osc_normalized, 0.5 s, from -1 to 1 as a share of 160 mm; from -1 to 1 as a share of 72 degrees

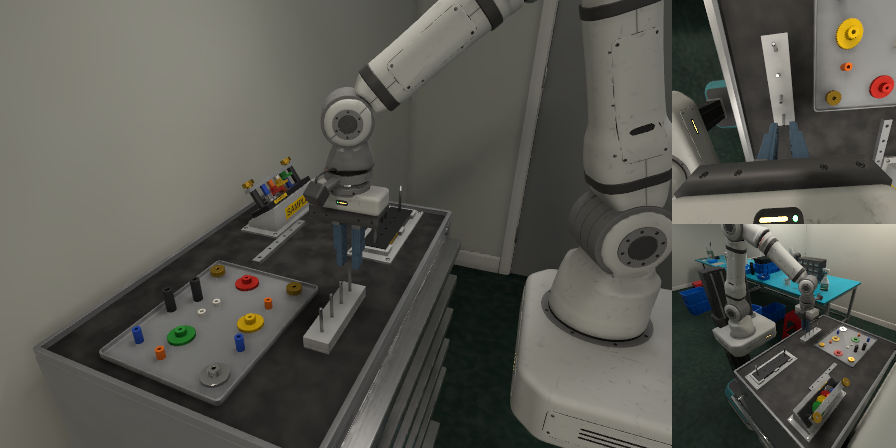R 438 157 81, 0 0 -100, 100 -3 0, 15. Base. Camera 207 726 457, 36 -81 -46, -92 -40 -2

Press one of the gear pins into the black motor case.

[-0.009, 0.005, -0.113, 0.000, 0.000, 0.000, 0.73, 0.000, 0.000, 0.000]
